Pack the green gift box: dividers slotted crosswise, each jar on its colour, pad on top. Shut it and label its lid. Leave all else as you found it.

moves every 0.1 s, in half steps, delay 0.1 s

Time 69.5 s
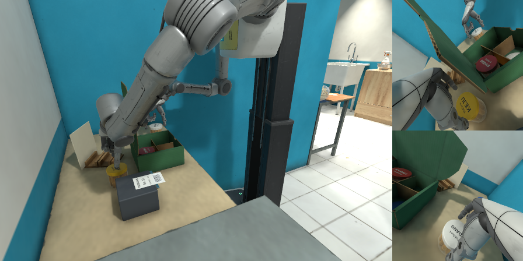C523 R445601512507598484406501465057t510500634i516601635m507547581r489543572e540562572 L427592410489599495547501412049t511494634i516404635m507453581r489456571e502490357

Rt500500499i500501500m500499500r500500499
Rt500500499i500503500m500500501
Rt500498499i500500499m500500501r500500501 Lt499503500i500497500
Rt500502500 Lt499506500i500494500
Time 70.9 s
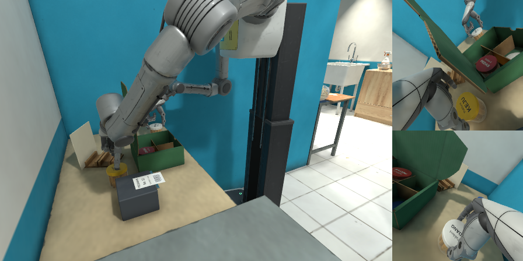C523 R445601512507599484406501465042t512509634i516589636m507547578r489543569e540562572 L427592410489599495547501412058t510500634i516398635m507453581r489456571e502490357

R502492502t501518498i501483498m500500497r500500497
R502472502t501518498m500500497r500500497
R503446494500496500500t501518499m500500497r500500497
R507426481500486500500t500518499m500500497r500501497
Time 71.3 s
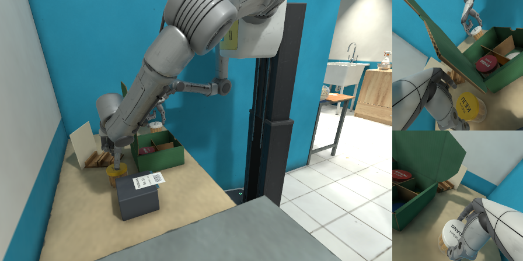C523 R445597512507599484407501464042t512510634i516589635m507547574r489544566e540561573 L427592410489599495547501412058t510500634i516398635m507453581r489456571e502490357

R515416462500476500500t500518499m500500497r500501497
R522418445500470500500t500518498m500500497r500501497
R527426430500470500500t500518498m500500497r500501498
R531438418500470498500t500518498m500501497
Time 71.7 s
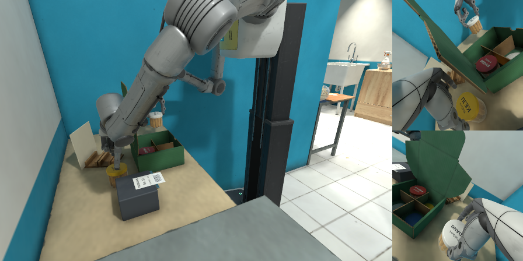C523 R448580502509599486414501448042t512510634i516589635m507547570r489545562e531561573 L427592410489599495547501412058t510500634i516398635m507453581r489456571e502490357

R534450411500468498500t500518498r500502499
R537466405498468500500t500518498m500501499
R540480401498468500500t500518498e439496467
R540492401498470500500t500518499e433490474
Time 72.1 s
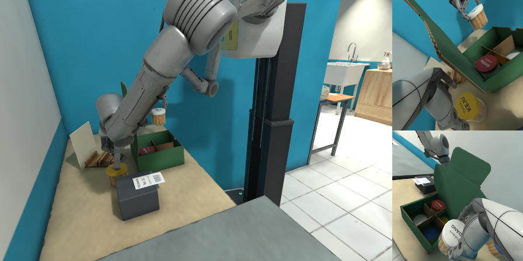C523 R456571482512599489429501430042t512510634i516589635m507548568r489547560e519561565 L427592410489599495547501412058t510500634i516398635m507453581r489456571e502489357

R538500401498470498500t500518499e425484477
R538502401498470498500t500518499e429482467
R537504403498470500500t500518498e425478464
R537506407498472500500t500518498e423472466
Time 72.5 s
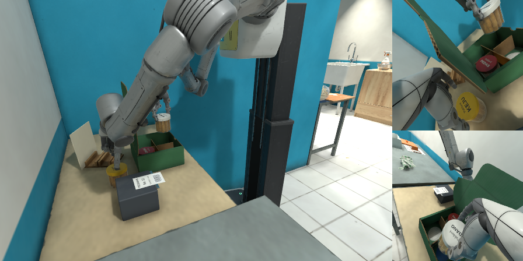C523 R464571460515599493446502416043t512510634i516589635m507548568r489547560e504559559 L427592410489599495547501412058t510500634i516398635m507453581r489456571e502489357

R529512426498478500500t500518498e432470474
R518522456498488500500t500518498e464484486
R509524483498494500500t500518498
R505512497t500518498
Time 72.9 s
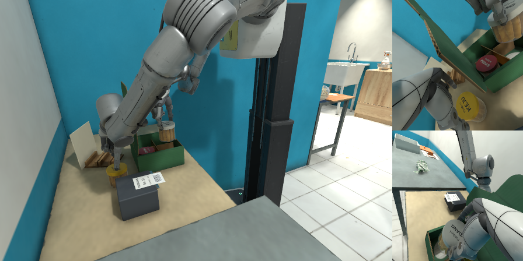C523 R469575446516599495458502409042t512510634i516589635m507548568r489547560e492554553 L427592410489599495547501412058t510500634i516398635m507453581r489456571e502489357

Rt500518499
Rt500518499
Rt500518498
Rt500518498
Rt500518498
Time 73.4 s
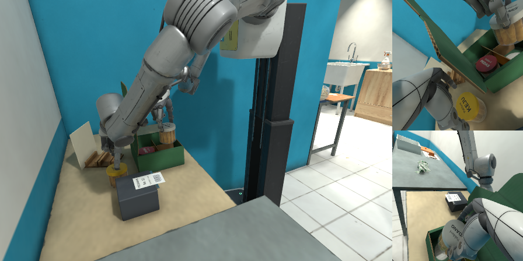C523 R469576446516599494459502409043t512510634i516589635m507548568r489547560e492554553 L428592410489599495547501412058t510500634i516398635m507453581r489456571e502489357

Rt500518498
Rt500518498
Rt500518498
Rt499518499
Rt499518499
R502500502t499518499
R501512504t499518498
R499530506t499518498
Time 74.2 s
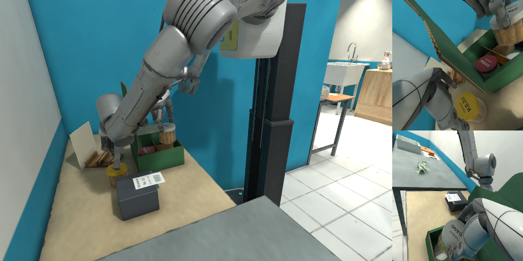C523 R469577446516599494459501409043t512510634i516589635m507548568r489547560e492554553 L427592410489599495547501412058t510500634i516398635m507453581r489456571e502489357

R499544504t499518498i502483498
R502554502t499518498
R502558502t499518498
R502556502t499518498
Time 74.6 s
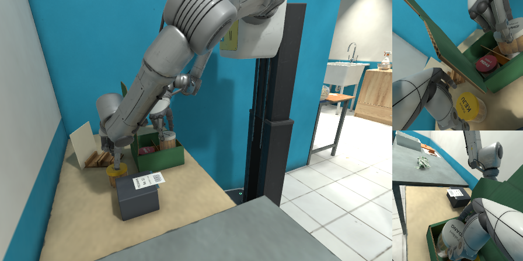C523 R469588446516599495459502409042t512510634i517589635m507548568r489547560e495555554 L427592410489599495547501412058t510500634i516398635m507453581r489456571e502489357

R502544502t499518498
R502532502t499518498
R502526502t499518498
R502524502t499518498
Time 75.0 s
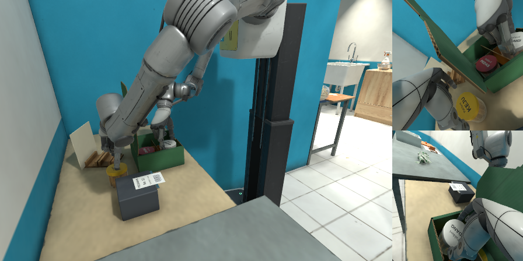C523 R469596446516599495459502409042t512510634i517589635m507548568r489547560e498557555 L427592410489599495547501412058t510500634i516398635m507453581r489456571e502489357

R502514502t499518498
Rt499518499
Rt499518499
Rt499518498
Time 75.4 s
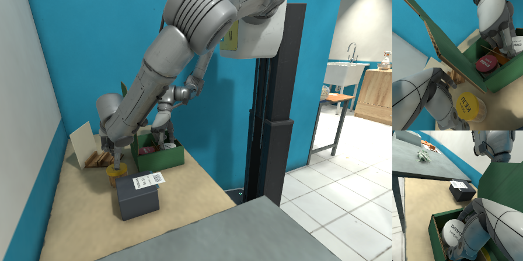C523 R469600446516599494459502409042t512510634i517589635m507548568r489547560e499557555 L427592410489599495547501412058t510500634i516398635m507453581r489456571e502489357

Rt500518498
Rt500518498 L502506502
Rt500518498 L501518504
Rt500518498 L501526504
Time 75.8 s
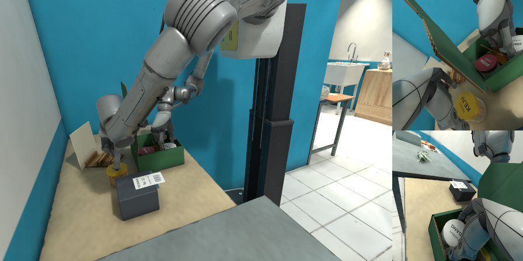C523 R469600446516599494459501409042t512510634i517589635m507548568r489547560e499557555 L427594410489599495547501412058t510500634i516398635m507453581r489456571e502490357

Rt500518498 L500528502
Rt500518499 L500524502
Rt500518499 L502522502
Rt500518499 L504512503
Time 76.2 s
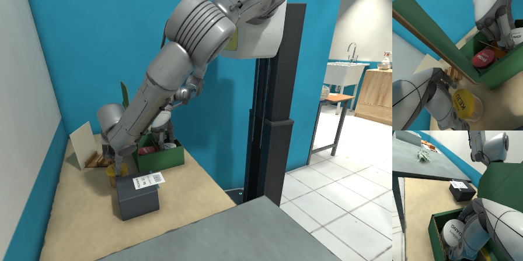C523 R469600446516599494459502409042t512510634i517589635m507548568r489547560e499557555 L427600410489599495547501412058t510500634i516398635m507453581r489456571e502496359

Rt500518498 L502502502
Rt500518498 L502498502
Rt500518498
Rt500515499i501486499 Lt500499500i500501500
R502498502t500506500i500494500 Lt501496500i501505500
Rt500499500i500501500
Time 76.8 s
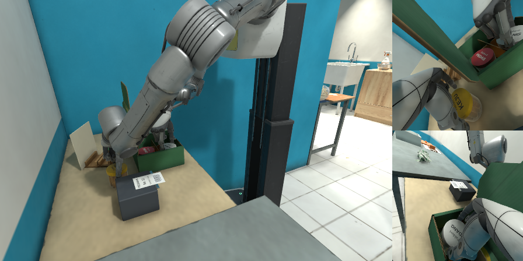C523 R469600446516599494459502409042t512510634i517589635m507548568r489547560e499557555 L427601410489599495547501412058t510499634i516398635m507453581r489456571e503497360

Lt501496500i500505500
Lt501495500i500506500
Rt500499500i500501500 Lt501495500i500506500
Rt500498500i500502500 Lt501495500i500505500
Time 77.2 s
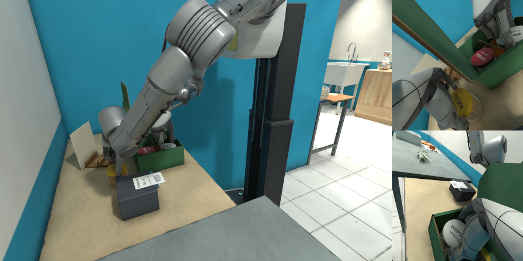C523 R469600446516599494459501409045t512508634i517591635m507548568r489547560e499557555 L427601410489599495547501412050t511495634i516404635m507453581r489456571e503497360

Rt499496500i500503500 Lt501496500i500505500
Rt500498500i500503500m500499502r500499502 Lt500499500i500502500
Ri500503500m500499506r500498505 Lt500493500i500508500m500500498r500500499
Rt500501500i499502500m500498508r500499506 Lt501486499i501514499m500500496r500500497
Rm500499508r500499506 Lt501482499i501518499
